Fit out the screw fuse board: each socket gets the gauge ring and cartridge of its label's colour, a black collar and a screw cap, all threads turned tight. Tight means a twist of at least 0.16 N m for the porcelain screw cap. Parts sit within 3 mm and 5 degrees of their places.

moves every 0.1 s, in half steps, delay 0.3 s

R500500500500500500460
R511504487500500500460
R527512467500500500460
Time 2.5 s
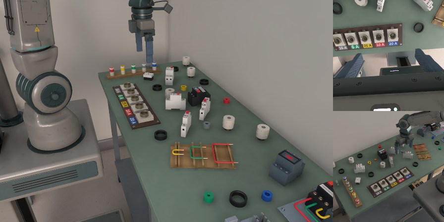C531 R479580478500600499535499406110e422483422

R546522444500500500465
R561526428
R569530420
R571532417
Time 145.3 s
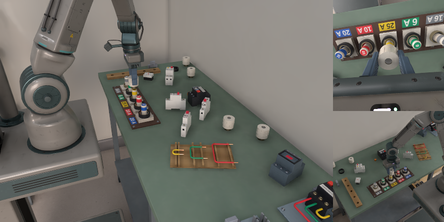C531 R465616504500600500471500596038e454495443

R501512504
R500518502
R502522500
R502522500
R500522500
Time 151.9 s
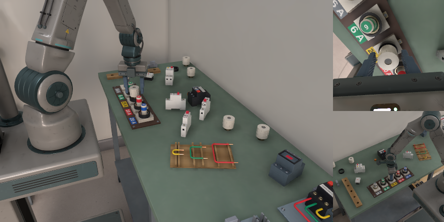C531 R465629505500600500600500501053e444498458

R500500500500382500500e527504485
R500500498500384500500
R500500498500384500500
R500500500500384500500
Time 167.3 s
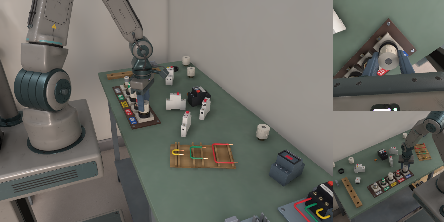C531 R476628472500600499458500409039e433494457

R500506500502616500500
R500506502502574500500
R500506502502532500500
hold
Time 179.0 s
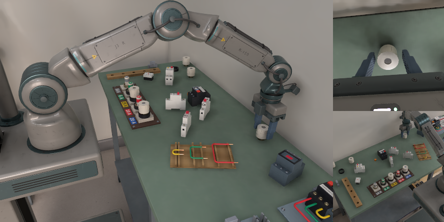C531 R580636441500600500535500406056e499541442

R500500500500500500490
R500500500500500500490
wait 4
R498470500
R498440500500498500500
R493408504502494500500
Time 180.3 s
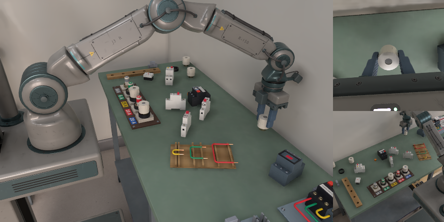C531 R580623441500600500538500407039e497536442

R399486542498422500500
R395498543498420500500e432432506
R393500544500420500500e433440502
R393498544500420500500
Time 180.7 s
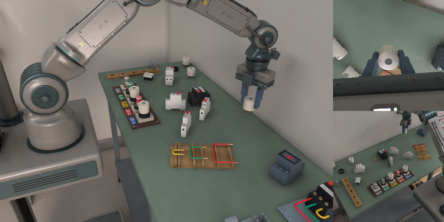C531 R564611447501600500571500430039e485518442

R393500544498420500500
R396500545498420500500
R396500545500420502500
R395498543500420502500
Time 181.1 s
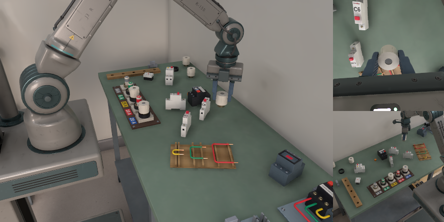C531 R542611457501600500598499480039e471505442

R393498544500420500500
R394500546500420500500
R395500543500420500500
R397500543500420500500
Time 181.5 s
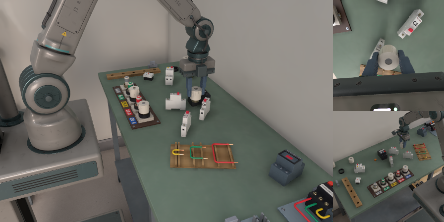C531 R521611466500600500593500537039e459497439

R395500543500420500500
R394500546500420500500
R395500543498420500500
R395502543500420502500
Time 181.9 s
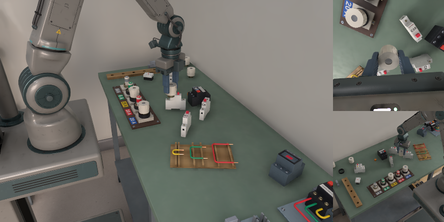C531 R499611475501600500558499582039e449491437

R403508541500426502500
R431522529500448500500
R462534515500472500500
R487526505500490502500
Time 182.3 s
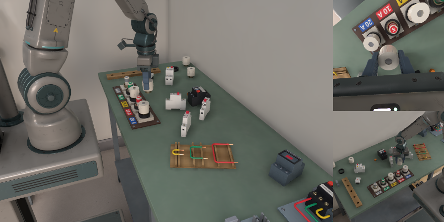C531 R477611485500600500504500600039e441489436

R499510502
R500500500500500500500
hold
hold
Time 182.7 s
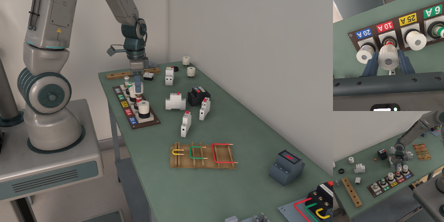C531 R470616488500600500484500599039e441489439

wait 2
R502502501
R503506503
R501512504
R500518502
R500522500
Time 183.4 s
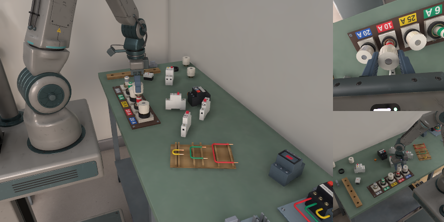C531 R470616488500600500485500599039e442490439

R500522500
R500522500
R500522500e507508519
R500522500
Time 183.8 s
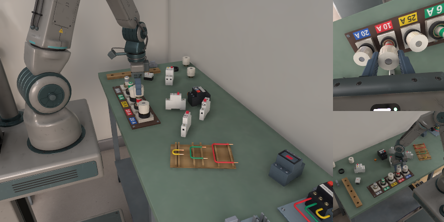C531 R470620488500600500485500599039e444491442

R500522500
R500522498
R500520500
R500512500
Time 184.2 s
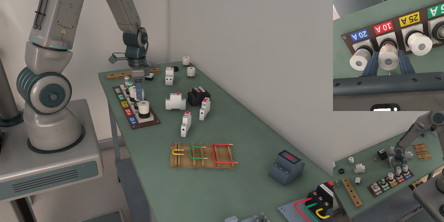C531 R470624488500600500484500599039e446493445

hold
hold
R502506500500548500500
R502506500500596500500
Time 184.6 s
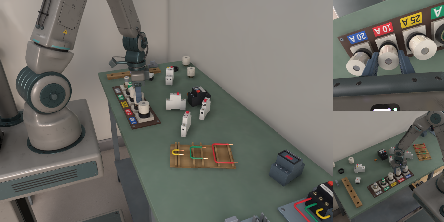C531 R470628488500600500485500599039e448494448

R502506500500620500500
R502506500500622500500
R502506500500624500500
R502506500500624500500e473502527
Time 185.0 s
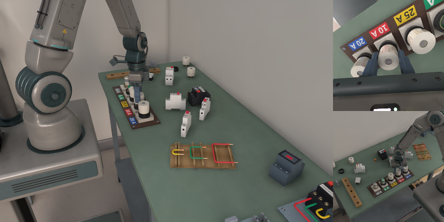C531 R470628488500600500516500599039e446494449

R502506500500622500500
R502506500500622500500
R504506499502624500500
R504506499502624500500
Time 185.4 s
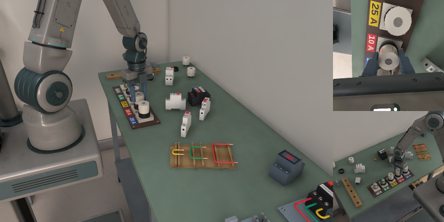C531 R470628489500600500585500552039e441494453

R504506499500624500500e472508529
R504506499500622500500
R502506500500622500500
R502506500500624500500
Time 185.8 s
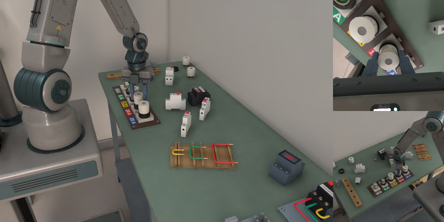C531 R471628489500600500595500469039e436495457

R502506500502624501500e470512530
R502506500502624500500
R502506500500622500500
R502506500500622502500
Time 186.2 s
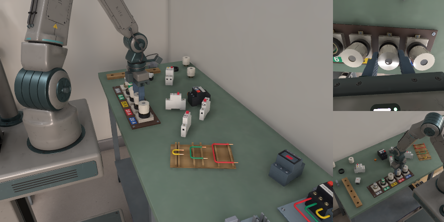C531 R471628488500600499539499408039e429496462

R502506500502624500500
R502506500500624500500
R502506500500624500500e464526537
R502506500502614500500
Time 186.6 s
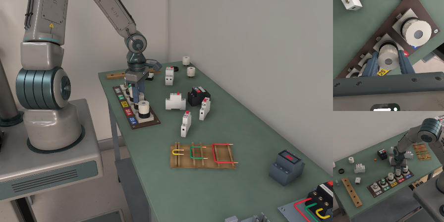C531 R471628488500600500455500411039e422499468

R502506500502574500500
R502506500500532500500
hold
hold
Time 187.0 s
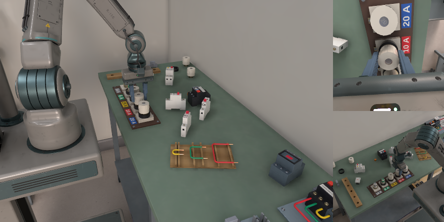C531 R470628488500600500403500474039e415503474

R500500500
hold
hold
hold
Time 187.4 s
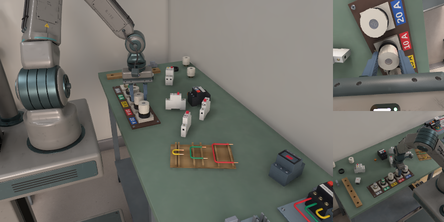C531 R470628488500600500401500488039e414503475

R502500500500500500514
hold
hold
hold
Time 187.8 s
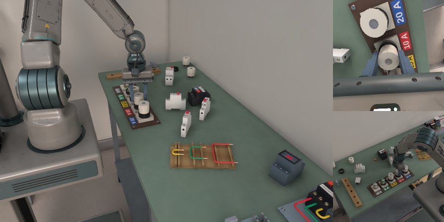C531 R470628488500600500401500488039e413503475

R500500500500496500500
R500500500500462500500
R500500502500418500500
R500500502500392500500
R500500500500384500500
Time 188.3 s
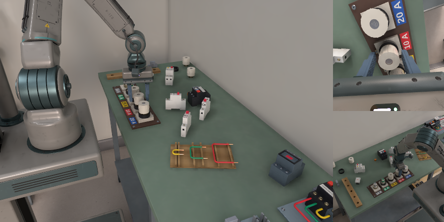C531 R471628488500600500401500487053e414503475

R500500500500382500500
R500500500500382500500e533484474
R500500500500382500500
R500498500500382500500
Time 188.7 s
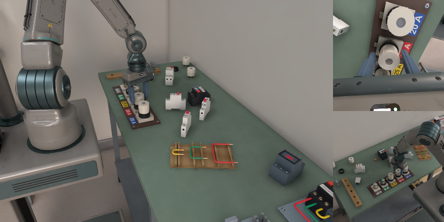C531 R471629488500600500431500428053e420500470

R500500498500384500500
R500500498500384500500
R500500500500384500500e526494479
R500498500500382500500
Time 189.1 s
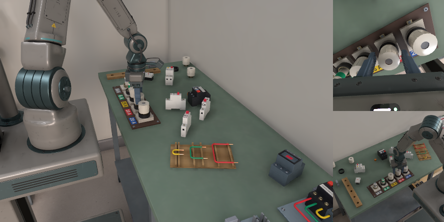C531 R471629488500600500508500400053e427497464

R500500500500382500500
R500500498500382500500
R502500500500384500500
R500500500500384500500
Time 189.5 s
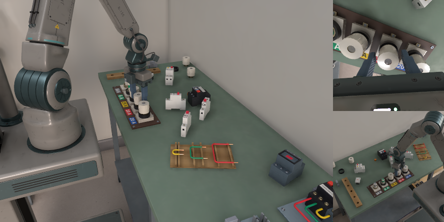C531 R471628488500600500579500439053e433495460

R500500500500384500500
R500500500500382500500e521498483
R500500500502382500500
R500500500500382500500
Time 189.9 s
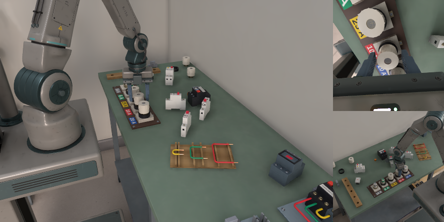C531 R471629488500600500598500518053e439494455

R500500498500384500500
R500500498500386500500
R500500498500412500500
R500500500500446500480
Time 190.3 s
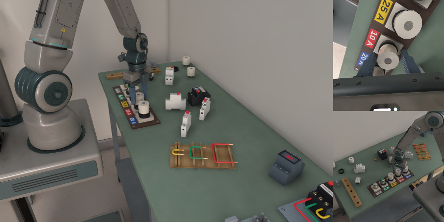C531 R471629488500600500552500585053e444494451

R500500502502474500500
hold
hold
R500500500500504500500
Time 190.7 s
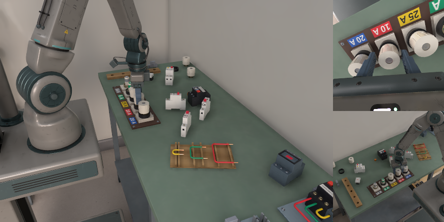C531 R471629488500600500492500600051e449495448

R500500500500538500500
R500502500502580500500e477498518
R500502500500608500500
R500502500500614500500
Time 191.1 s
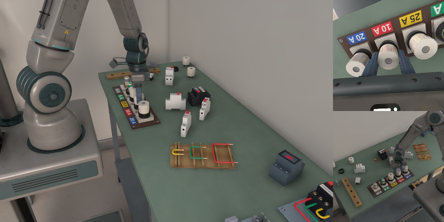C531 R471629488500600500488500599039e449495448

R500502500500616500500
R500502500500616500500
R500502500500614500500
R502502500500614500500
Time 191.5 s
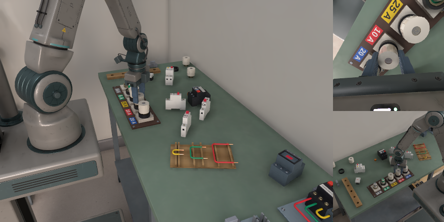C531 R471629488500600500552500585039e444494451

R502502501500614500500e473504523
R502502501500614500500
R502502501500614500500
R502502501502614500500
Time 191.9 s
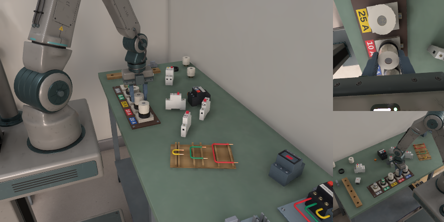C531 R470629488500600500598500521039e440494455

R502502501502616500500e473506525
R502502501500616500500
R502502501500614502500
R502502501502614501500
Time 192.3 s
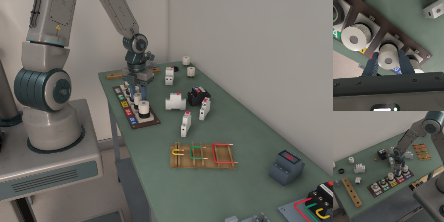C531 R470629488500600500582500443039e434495459

R504502501502614500500e470512528
R504502501500614500500
R504502499500614500500
R504502499502616500500
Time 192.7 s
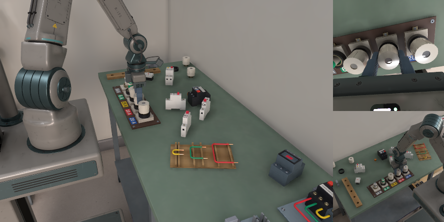C531 R470629488500600500515500401039e428497464

R504502499500616500500
R504502499500614500500e464522531
R504502499500598500500
R502502500500578500500
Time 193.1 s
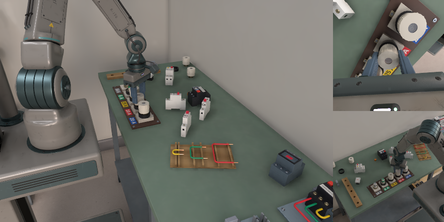C531 R470629488500600500438500422039e421499470

R502502500500548500500
hold
hold
R502502500500502500513
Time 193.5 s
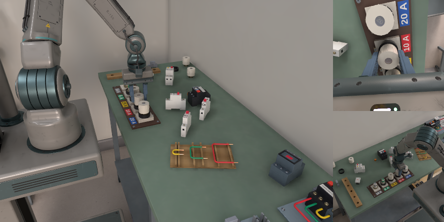C531 R470629488500600500402500479039e415503475

hold
R502502500500502500500
hold
R500498498
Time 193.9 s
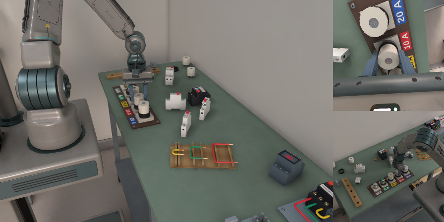C531 R471629488500600500401500487052e414504476

R500480498
R500454498500498500500
R507430488500484500500e480466451
R518416473500466500500e490456432
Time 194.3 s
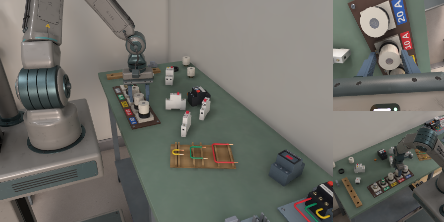C531 R471629488500600500401500488052e414504476

R533428449500440500500e519452424
R545452430500416500500e546456423
R555478419500400500500e562468432
R557494419500396500500
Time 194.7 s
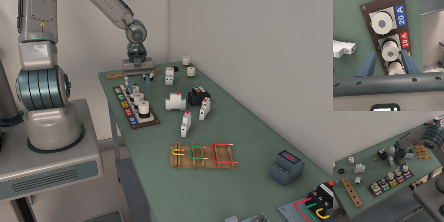C531 R472617486500600500403500477052e411497466

R556500417500394498500
R556500417500394498500
R555498419500396498500
R555500421500398498500
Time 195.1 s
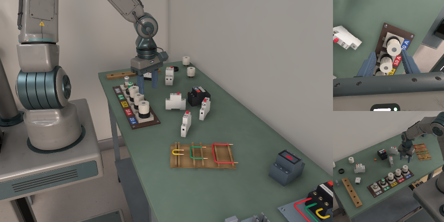C531 R483610471500600500437500422052e422490452

R546500434500414498500
R534500451498438499500
R516500474498464500500
R506500490
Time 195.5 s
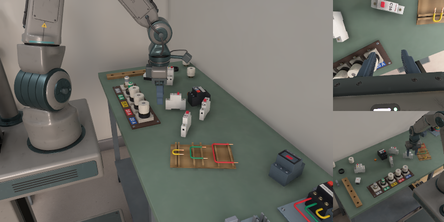C531 R494610454500600501506501400052e433488443

R501500498500498500500
R500500500
hold
B499500504
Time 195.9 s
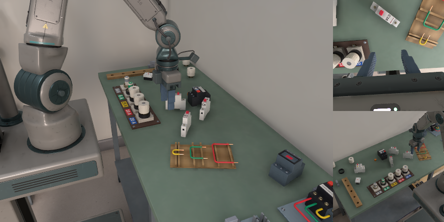C531 R498610447500600500536500407052e437488441

B497500511
B493500522
B490500533
B487499543
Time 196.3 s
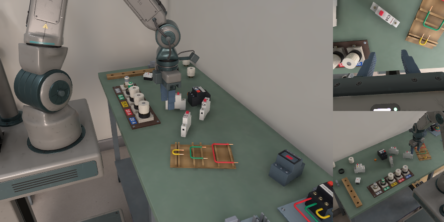C531 R498610447500600500536500407052e437488441

R499500502 B485499551
B482499559
B480499565
B478499572
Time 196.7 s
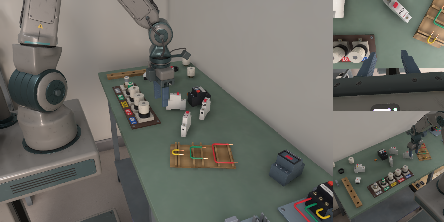C531 R492610453500600500543500410052e431488442

B477498577
B476498582
B475498584
B474498585
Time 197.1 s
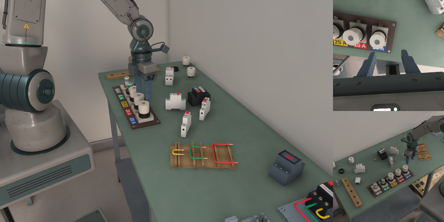C531 R475610466500600500559500419052e417488444

B473498586
B474498586
B475498584
R500500500 B476498581
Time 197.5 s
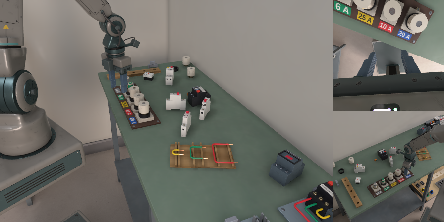C531 R451610477500600500576500435052e400488442

B477498576
B478498570
B480498563
B482498556
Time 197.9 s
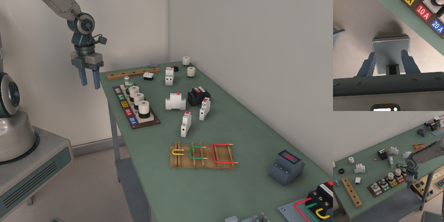C531 R424610482500600500589500455052e383488436

B485499548
R502500500 B488499539
B491499530
B494499521
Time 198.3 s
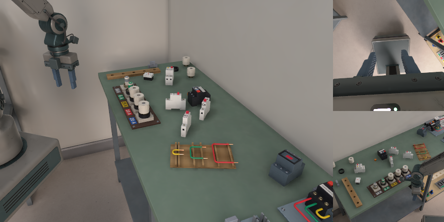C531 R402610481500600500596500473052e371488428

B497499511
R502500501 B502499505
B510499505
B520499512
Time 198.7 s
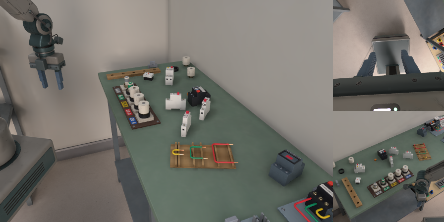C531 R392610479500600500598500482052e366488423

B530500520
B540501529
B549501534
B556502536
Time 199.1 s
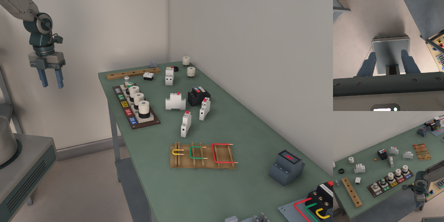C531 R392610483500600500599500483052e366488427

B562502539
R498500500 B567503542
B570503543
B572504544
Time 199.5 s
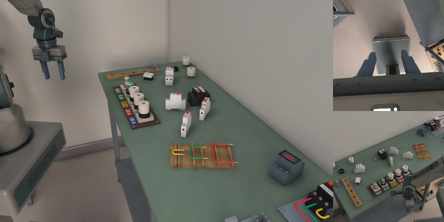C531 R387610503500600500600500491052e365488445

B573504543
B572504541
B569503538
B564503535
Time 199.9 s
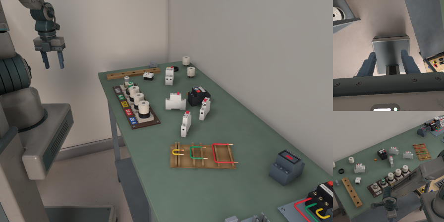C531 R376610532500600500600500502052e361488472

B559503533
B552503529
B544502523
B535502516
